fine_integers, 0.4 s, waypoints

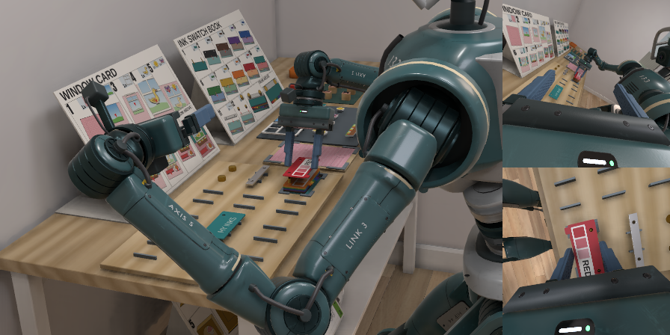R 368 -183 63, 0 41 -91, 100 2 0, 48. L 390 317 311, 8 -99 -7, -94 -10 33, 110. Base. Camera -123 1216 652, 37 -85 -37, -92 -38 -5
36771,-18332,6265,-19743,-20067,-4204,4817,39031,31681,31121,14587,-9507,9866,11000,0,0,0

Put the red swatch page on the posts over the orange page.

36770,-18317,5360,-19743,-20073,-4204,4211,39021,31675,31091,14588,-9507,9866,11000,-7,6,0
